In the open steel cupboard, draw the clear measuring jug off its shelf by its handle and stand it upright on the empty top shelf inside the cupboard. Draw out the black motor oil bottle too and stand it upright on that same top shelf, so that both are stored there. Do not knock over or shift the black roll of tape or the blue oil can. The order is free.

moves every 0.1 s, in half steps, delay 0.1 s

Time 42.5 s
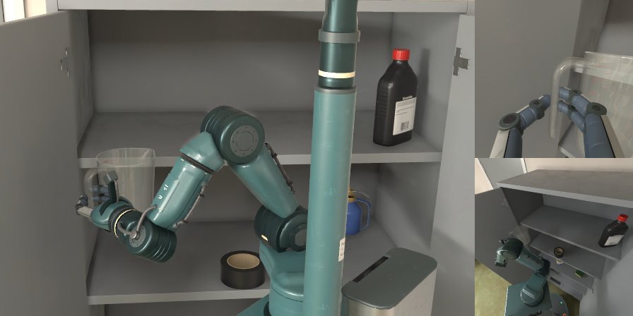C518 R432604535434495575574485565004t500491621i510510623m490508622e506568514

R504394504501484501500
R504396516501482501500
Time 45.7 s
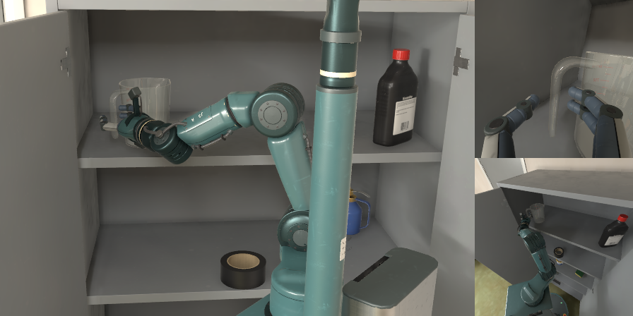C518 R434583591435495576575485564036t500475622i510525623m490524623e523564533

R506498497t500499500
R516500485
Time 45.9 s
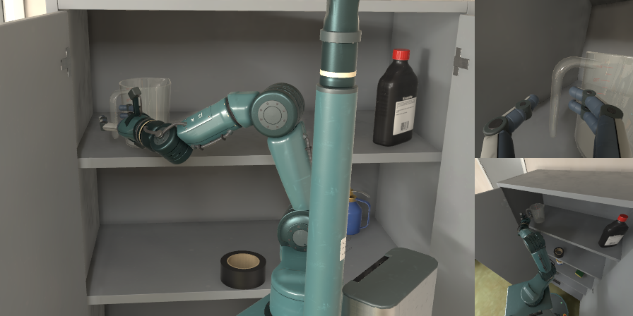C518 R434583590435495576575485564037t500474622i510525623m490525623e523564533

R529502469
R543502450
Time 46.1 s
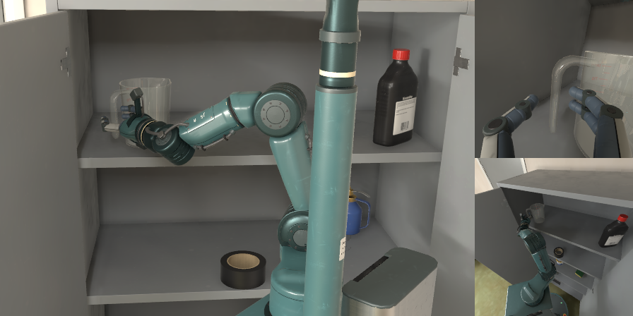C518 R436583588435495576575485564038t500473622i510525623m490525623e524563532

R550502434
R543500424
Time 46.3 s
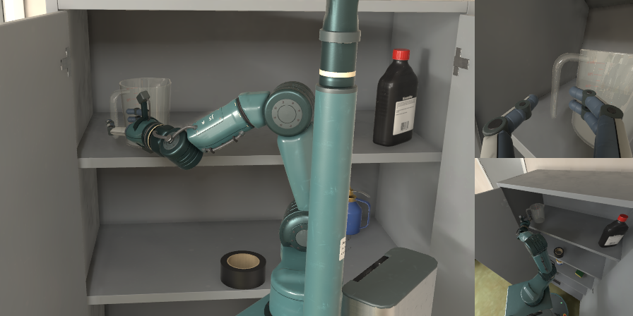C518 R441584582435495576575485564038t500473622i510525623m490526623e528562530

R529500421500498500500
R518500432
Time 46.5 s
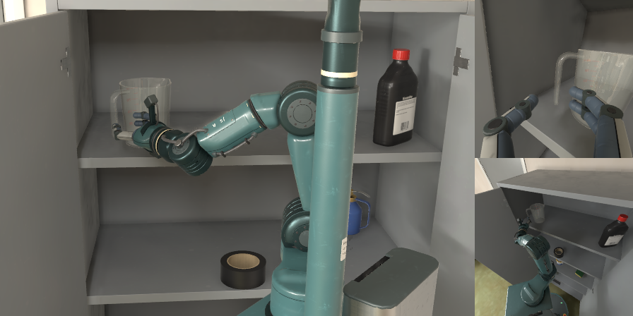C518 R446584572434495575575485565038t500473622i510525623m490526623e535561528

R511502445500498500500
R506500460
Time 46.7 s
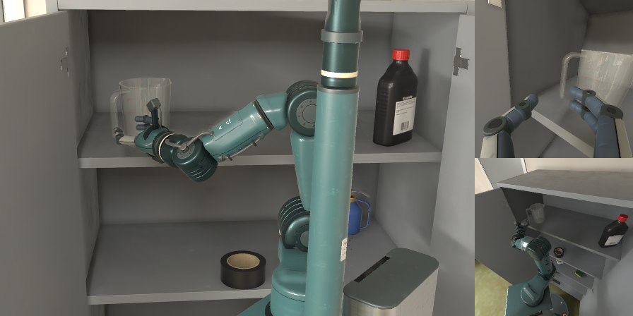C518 R447584566434495575574485565038t500473622i510525623m490526623e536561528

R505500476
R503500489
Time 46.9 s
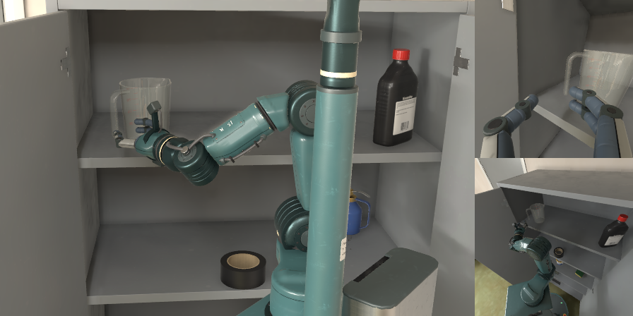C518 R447584563433495574574485565038t500473622i510525623m490526623e536561528

hold
hold
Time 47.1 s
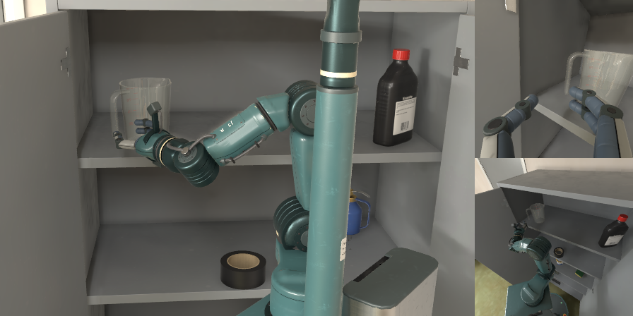C518 R448584563434495575574485565038t500473622i510525623m490526623e536561528

hold
hold
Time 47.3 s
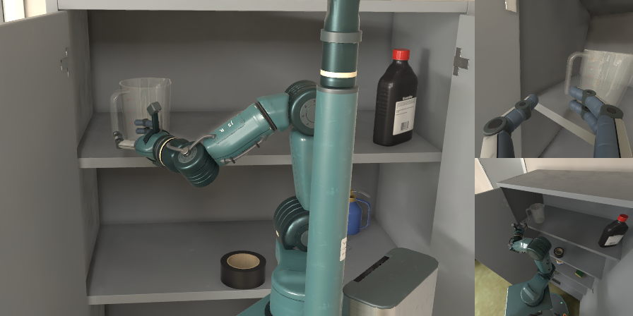C518 R448584563433495574574485565038t500473622i510525623m490526623e536561528

hold
hold
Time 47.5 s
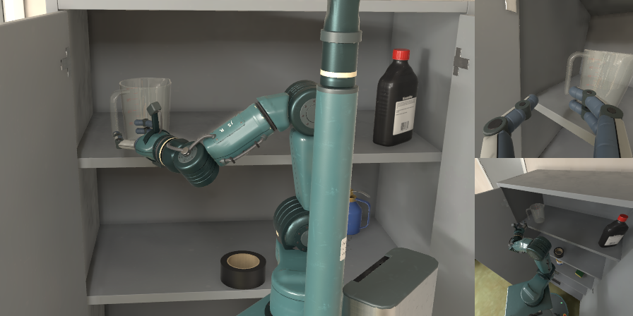C518 R448584563433495574574485565038t500473622i510525623m490526623e536561528

hold
hold
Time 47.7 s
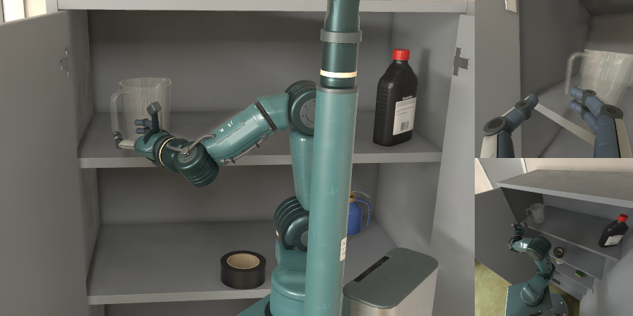C518 R448584563433495574574485565038t500473622i510525623m490526623e536561528

done
